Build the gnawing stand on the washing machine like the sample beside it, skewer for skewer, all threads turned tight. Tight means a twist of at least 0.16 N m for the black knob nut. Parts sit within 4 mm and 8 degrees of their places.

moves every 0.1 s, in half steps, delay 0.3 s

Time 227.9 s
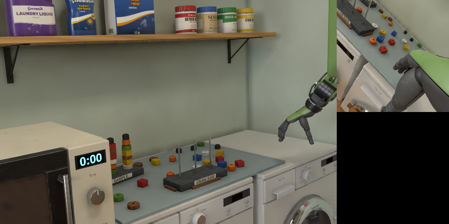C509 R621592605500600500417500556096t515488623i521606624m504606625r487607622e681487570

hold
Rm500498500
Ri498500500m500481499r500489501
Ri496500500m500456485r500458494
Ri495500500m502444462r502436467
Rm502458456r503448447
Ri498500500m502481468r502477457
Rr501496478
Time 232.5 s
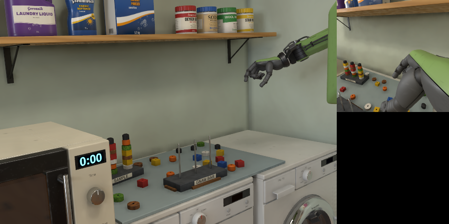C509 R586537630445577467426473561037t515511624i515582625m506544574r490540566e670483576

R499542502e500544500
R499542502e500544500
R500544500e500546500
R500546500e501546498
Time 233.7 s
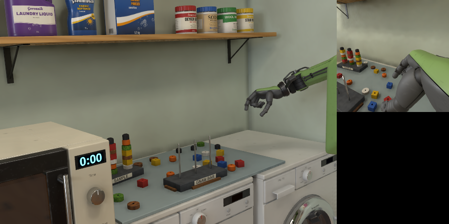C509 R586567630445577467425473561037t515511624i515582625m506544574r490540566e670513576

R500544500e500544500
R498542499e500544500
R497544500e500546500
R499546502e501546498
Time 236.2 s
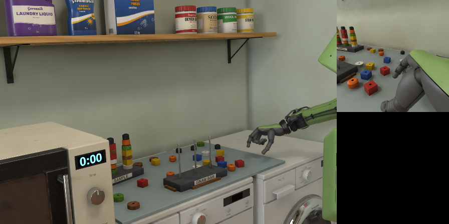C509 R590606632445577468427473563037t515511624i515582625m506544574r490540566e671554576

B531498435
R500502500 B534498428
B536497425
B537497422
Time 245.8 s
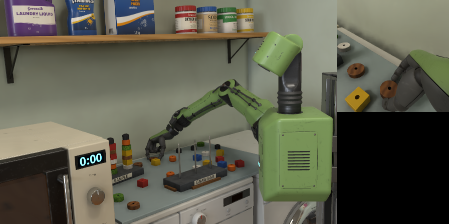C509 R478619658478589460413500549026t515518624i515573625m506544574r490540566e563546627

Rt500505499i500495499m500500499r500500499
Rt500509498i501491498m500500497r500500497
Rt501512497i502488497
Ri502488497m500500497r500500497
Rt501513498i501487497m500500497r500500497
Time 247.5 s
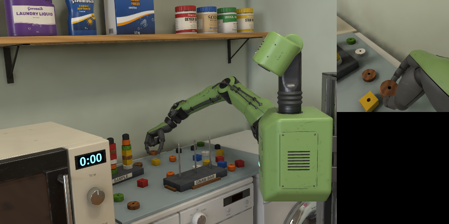C509 R478609652485588455405500532021t515521624i515570625m506544564r490542557e562542626

R520454388494446500500t501514497i502487497
R521452389496446502500t501515496i501485496
R525452387497448503500t501517496i502484495r500500499
R531450387499450502500t501512497i501489497
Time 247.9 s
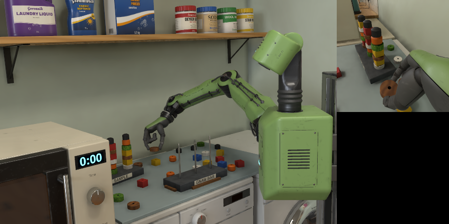C509 R481599630502586449400500494021t515521624i515570625m506545563r490543556e562535624

R535450388502452501500
R539454396503456503500t499493504i498508505m500499512r500497510
R528472437502474501500t499493504i499508504
R513490479500492500500t499496503i499505503r500498509
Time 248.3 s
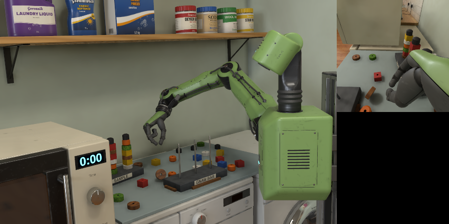C509 R486588606521586453410498457000t516537621i517554621m506545562r490543556e562526620

R503500500t499503501i500497501
Rt500505500
Rt500505500i500495500
Rt500501500
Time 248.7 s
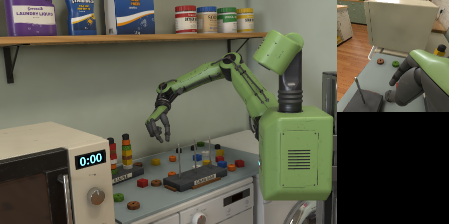C509 R492582592529587460421498439004t515533624i516560625m506543574r490540565e562519616

R498516499505494504500t500489500i499511499
R497538497508484509500t500480500i499520500
R495560496514476515500t500476500i499526500
R494576495518470518500
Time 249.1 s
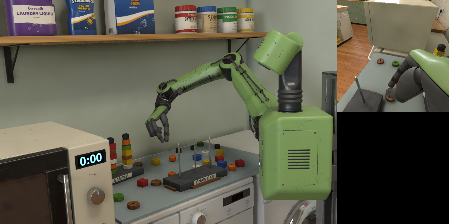C509 R492582592529587459421498439000t515538624i516555626m506544574r490540566e562519616

R494578495520468520500
R495574496518468518500
R497560497515474516500
R497546497512482510500
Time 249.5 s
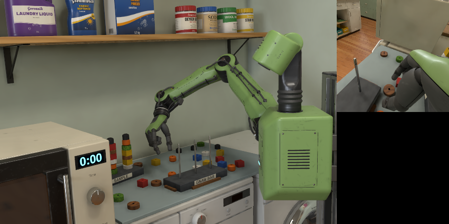C509 R491592592527592470430497429029t515517625i515577626m506544574r490540566e557520615

R498526499508490507500
R498510499
hold
R500500500500500500500
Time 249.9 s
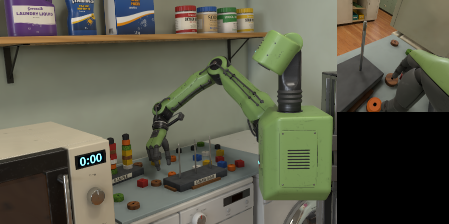C509 R490608592519597488448500414037t515511624i515582626m506544574r490540566e550522613

hold
B500500507
B500500522
B500500535
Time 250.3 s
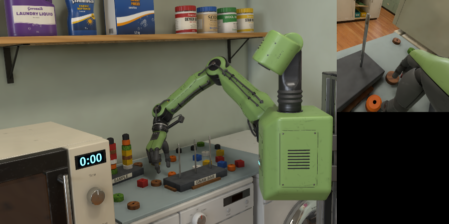C509 R490609592518598490450500414037t515511624i515582626m506544574r490540566e549522612

B500500537
R500498497 B500500525
hold
hold
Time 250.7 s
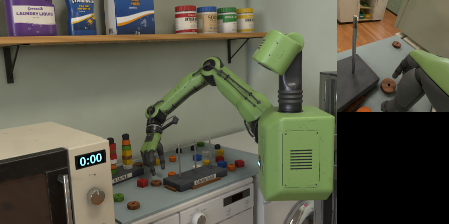C509 R484609584519598491456500410037t515511624i515582626m506544574r490540566e543522610

R500500503
hold
hold
hold
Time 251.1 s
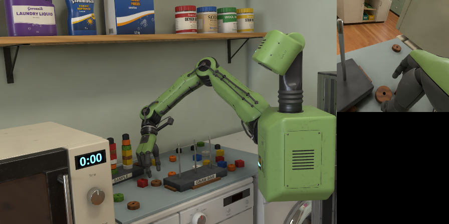C509 R482609581519598491459500409037t515511624i515582626m506544574r490540566e538522607

R505512497t500505500i500496500
R508526494t500506500
R507534495500504500500i500495500
R504534498500510500500t500504500i500495500
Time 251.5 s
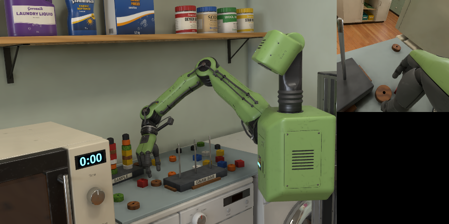C509 R482609581519598491459500409037t515511624i515582626m506544574r490540566e538522607

R501528498500510500500t500504500i500494500
R500518500500508500500i500494500
R500508500500506500500t500504500i500494500
Rt500504500i500494500
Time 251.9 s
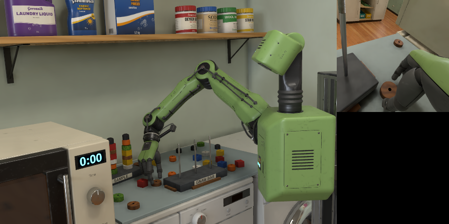C509 R483617580519598490455500411028t515517624i515576626m506544574r490540566e538525609

R500500500t500504500i500494500
Rt500502499i500496499
Rt500509498i501490497m500500498r500500498
Rt501516497i502485496m500500497r500500497
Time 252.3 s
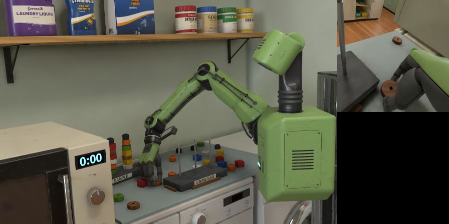C509 R483618580518598490452500413021t515521625i515570626m506544574r490540566e538526610

Rt501518496i502484495m500500497
Rt502518496i502484496m500500497r500500497
Rt502518496i502483496m500500497r500500497
Rm500500497
Ri503483495m500500497r500500497
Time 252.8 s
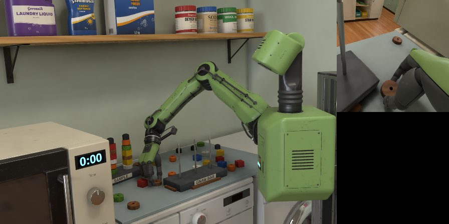C509 R483618580518598490452500412019t515522624i515568625m506544572r490540564e538526610

R500496500
R500478497500492500500m500500497r500501497
R500458494500484500500
R501446490500484500500m500500497r500501498
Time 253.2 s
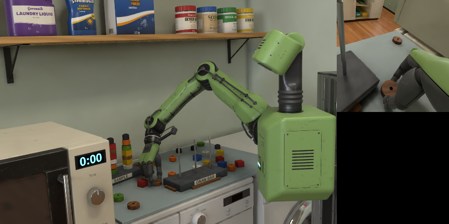C509 R483618580518598490452500412019t515522624i515568626m506544568r490540560e538526610

R503438481498490499500
R505428470498500499500
R508420457498508499500m500501498r500501499
R512412449498512499500
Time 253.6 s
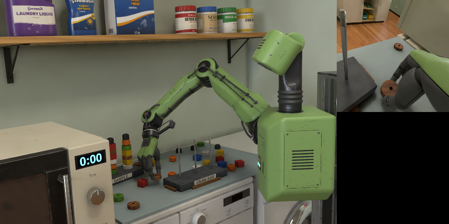C509 R483611579519598491459500409019t515522624i516568625m506544565r490541557e538522607

R516412451500514500500
R518420457500514500500
R517432465500514500500
R515448473502512501500
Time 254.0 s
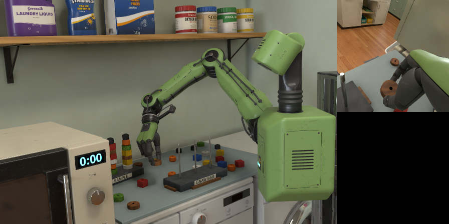C509 R484594571520598490456500410019t515522624i516568625m506545563r490542556e545512604

R511462481502508501500e529480491
R506478490
hold
hold
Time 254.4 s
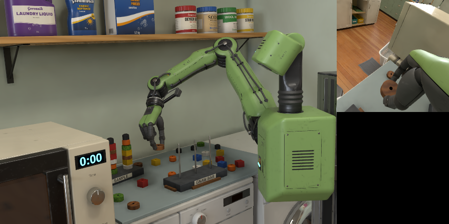C509 R488579563518598489447500415019t515522624i516568625m506545562r490542556e555504600

hold
B500500499
Rt503518496r500501500 B500500489
R500500500 B500500472
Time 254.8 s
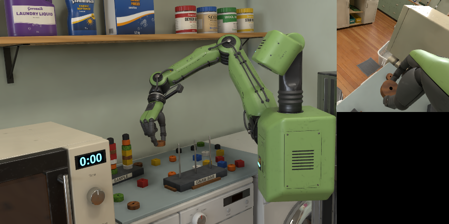C509 R488576562517598489446500416019t515522624i516568625m506545562r490542556e557502599

B500500455
B500500448
B500500453
B500500468
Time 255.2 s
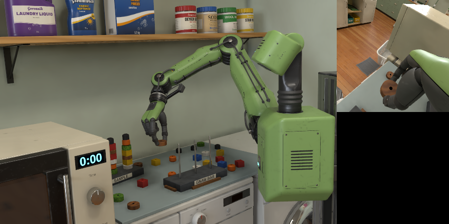C509 R490576565517598489443501418019t516522624i516568625m506545562r490543556e560502600

B500500487
hold
hold
hold
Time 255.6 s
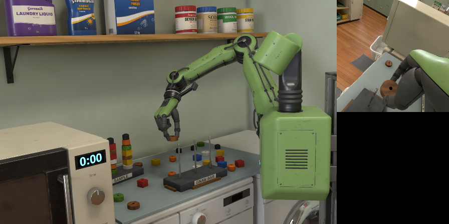C509 R500576579515598486432500426020t516522624i516568625m506545562r490543556e574502604

hold
hold
R510502488500494500500
R521504479500490500500
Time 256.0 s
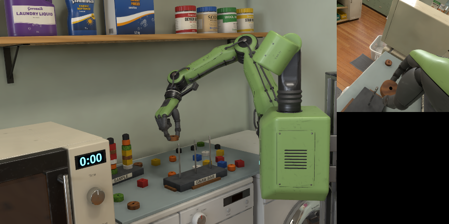C509 R500576579515598486432500426020t516522624i516568625m506545562r490543556e574502604

R522504477500490500500
R518504482500492500500
R509506489
R503506497
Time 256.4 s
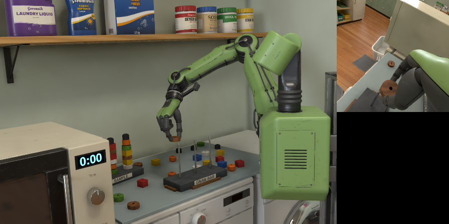C509 R502576577516598487435500424020t516522624i516568625m506545562r490543556e575502604

R500508500498498499500
R500508500
R500508500500498500500
R500508500
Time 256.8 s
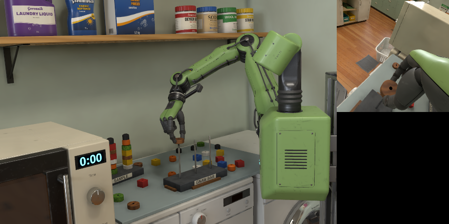C509 R505578574516598488438500421020t516522624i516568625m506545562r490543556e575501604

hold
R500502500
hold
hold
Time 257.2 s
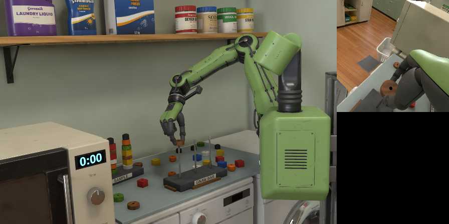C509 R505579574517598487439500421020t516522624i516568625m506545562r490543556e574502604

R500514500500496500500
R500528500500494500500
R500528500500494500500
R500522500
R500512500497504497500
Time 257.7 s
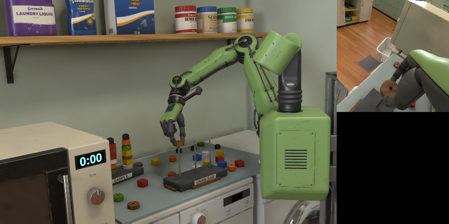C509 R505580574517598487440500420020t516522624i516568625m506545562r490543556e573503605

R500504500494512492500
R497500503492518488500
R497500503489522485500
R497502503485526484500
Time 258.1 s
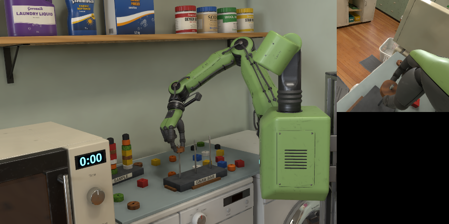C509 R505586574518597487441500419020t516522624i516568625m506545562r490543556e571505606

R499502504482526484500
R499502504483524486500
R499500502486520488500
R499500502489514491500
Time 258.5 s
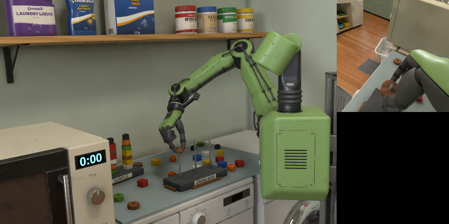C509 R505586575524594477431500428019t516522624i516568625m506545562r490543556e572508609

R500500500494508495500
R501500498498500499500
R501500498503496503500
R500500497505494504500
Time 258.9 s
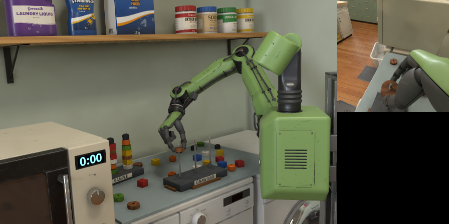C509 R505586575528588461419500441019t516522624i516568625m506545562r490543556e573512614

R500502497505494504500
R501516498503496503500
R500534497
R500548500
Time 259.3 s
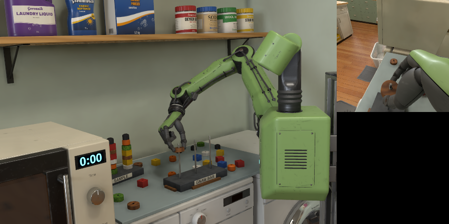C509 R505586575528588462420500440019t516522624i516568625m506545562r490543556e573512613

R500556500
R501558498500502500500
R501558498500504500500
R500554500500506500500
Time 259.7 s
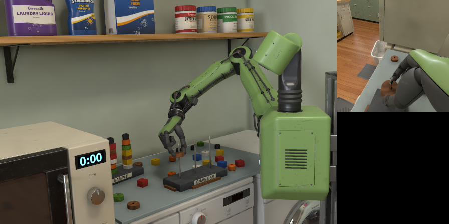C509 R505592575528589464421500438019t516522624i516568625m506545562r490543556e571514614

R500550500500508500500
R501540498500508500500
R500528500502506501500
R498514499503504500500
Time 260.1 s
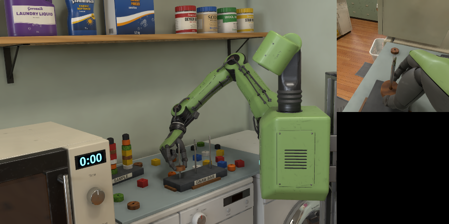C509 R505605575527589463420500441019t516522624i516568625m506545562r490543556e567520617

hold
hold
hold
Rt502514497i501488497
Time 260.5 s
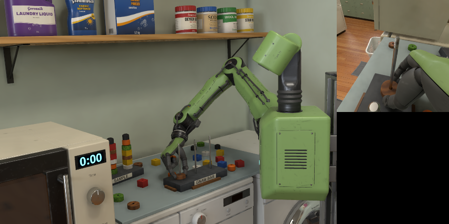C509 R505611575525589462417500444019t516522624i516568625m506545562r490543556e566523619

Rt500505499i500496499
R500502500t500499500i500501500
R500500500t500498500i501502500
R500484500500496500500t500497500i501503500
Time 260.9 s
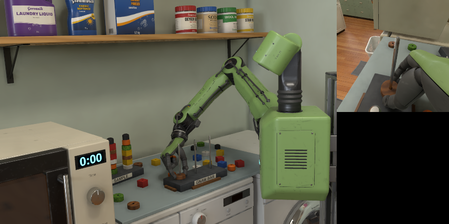C509 R505611575525589463417500445020t516522624i516568625m506545562r490543556e566523619

R499466502500492500500t500496500i500504500
R494466510499496502500t499494500i499508500m500499505r500498504
R489474522497502500500t499496500m500499506r500499505
R483490541494508498500m500500506r500499505
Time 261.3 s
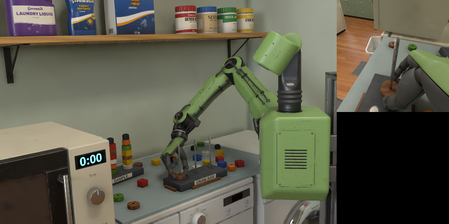C509 R505610575526589463417500444023t516520624i516571625m506545562r490543556e566522619

R475502560495514496500m500500506r500499505
R471512580495522496500m500500506r500499505
R470516596494528498500r500499504
R476516595494530498500
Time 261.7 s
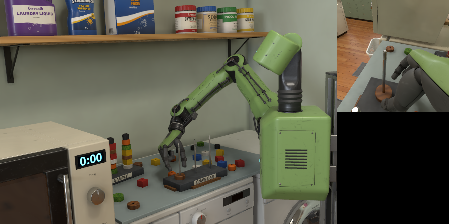C509 R502605580526588461417499444031t515515624i515578625m506544568r490542561e567522619

R481514587497526497500
R487510568501522498500
R490506549501516498500
R493504526
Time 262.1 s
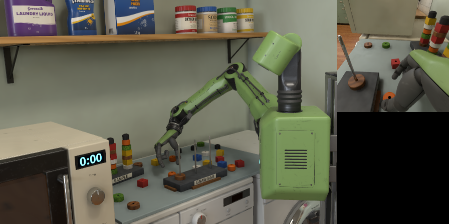C509 R496607599519586452408499461032t515515624i515579625m506544574r490541566e569530623

R498504509500502500500
hold
hold
hold
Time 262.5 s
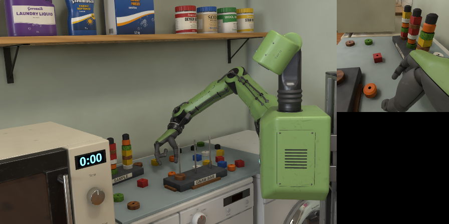C509 R494609610515585450404500473032t515515624i515579625m506544574r490541566e570533625

hold
B500500505
B500500518
R498498496 B500500536
B500500552
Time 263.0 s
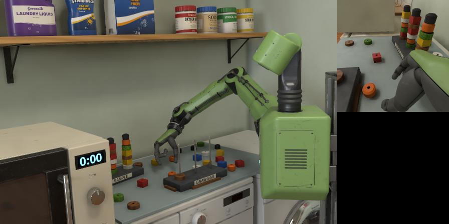C509 R494609610514586450404500473032t515515624i515579625m506544574r490541566e570533625

B500500560
B500500560
B500500552
B500500537
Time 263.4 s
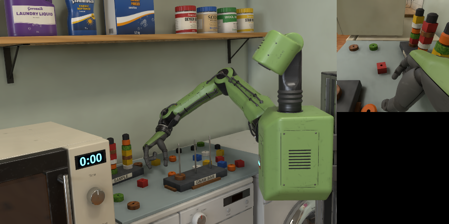C509 R482609597520586452408500461032t515515624i515579625m506544574r490541566e558533622

B500500519
R500500503
hold
hold
